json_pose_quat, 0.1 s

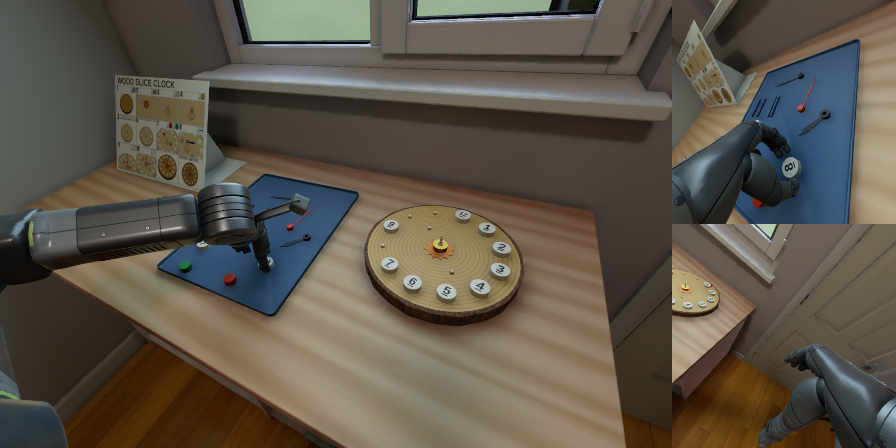R 299 -378 362, 1 0 -100, 100 0 1, 96, tips 15 -12 123, 21 106 124, 4 106 125, -13 107 122, -28 104 102. L 457 410 28, -1 0 -100, -70 -71 0, 38, tips 15 -20 124, 24 -73 126, 6 -73 125, -10 -40 66, -21 -39 59. Base. Head 29 30. Camera 172 43 466, 64 41 -65, 47 -88 -10
{"right": {"position": [0.299, -0.378, 0.362], "rotation": [0.001, 0.708, 0.707, 0.003], "gripper": 0.096, "thumb": [0.015, -0.012, 0.123], "index": [0.021, 0.106, 0.124], "middle": [0.004, 0.106, 0.125], "ring": [-0.013, 0.107, 0.122], "little": [-0.028, 0.104, 0.102]}, "left": {"position": [0.457, 0.410, 0.028], "rotation": [0.000, -0.925, 0.380, 0.003], "gripper": 0.038, "thumb": [0.015, -0.020, 0.124], "index": [0.024, -0.073, 0.126], "middle": [0.006, -0.073, 0.125], "ring": [-0.010, -0.040, 0.066], "little": [-0.021, -0.039, 0.059]}, "base": [0.000, 0.000, 0.000], "head": [0.501, 0.531]}

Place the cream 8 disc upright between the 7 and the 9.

{"left": {"position": [0.457, 0.410, 0.022], "gripper": 0.029, "thumb": [0.015, -0.024, 0.124], "index": [0.024, -0.068, 0.126], "middle": [0.007, -0.068, 0.125], "little": [-0.021, -0.038, 0.059]}, "head": [0.499, 0.531]}
